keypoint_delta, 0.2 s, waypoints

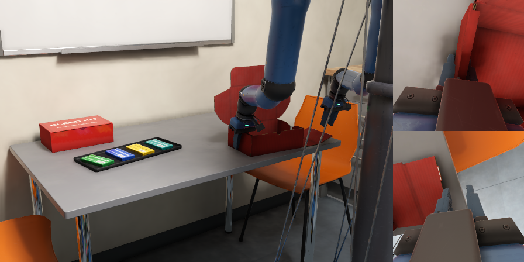R 576 474 1811, -14 95 28, 90 0 44, 30. L 167 512 1615, -13 95 27, 89 -1 45, 17. Base. Camera 1265, 0 27 96, 100 0 0

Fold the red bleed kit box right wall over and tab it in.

R496537504499501499499501500 L501509499483499495513498509
